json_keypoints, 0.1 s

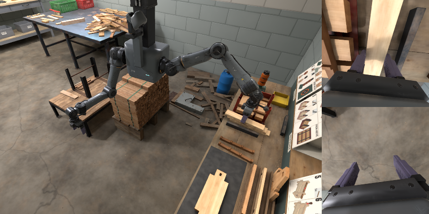R 536 -357 604, 0 0 -100, 0 100 0, 94. L 78 822 893, 0 0 -100, 98 -18 0, 49. Base. Camera 1106 679 1746, -67 -33 -66, -45 89 2
{"right": {"points": [536.4, -357.3, 723.5, 536.4, -414.3, 603.5, 536.4, -300.3, 603.5]}, "left": {"points": [78.6, 821.7, 1012.7, 112.2, 815.6, 892.6, 44.2, 828.0, 892.8]}, "base": [0.0, 0.0, 0.000]}

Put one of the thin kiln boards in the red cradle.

{"right": {"points": [536.3, -357.1, 723.8, 536.3, -414.0, 603.8, 536.4, -300.0, 603.8]}, "left": {"points": [78.7, 822.7, 1037.7, 107.6, 817.4, 917.6, 49.0, 828.2, 917.8]}, "base": [-0.1, 0.0, 0.000]}
